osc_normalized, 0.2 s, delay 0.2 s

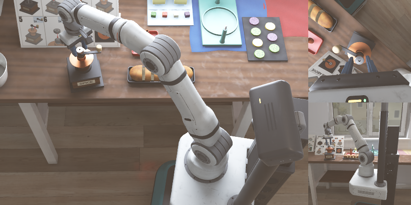R 591 -283 190, 0 0 -100, 59 81 0, 38. Base. Camera 185 652 1533, 6 -49 -87, -99 -16 2

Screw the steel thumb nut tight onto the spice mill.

[0.003, 0.003, 0.005, 0.012, 0.009, 0.624, 0.31, 0.000, 0.000, 0.000]
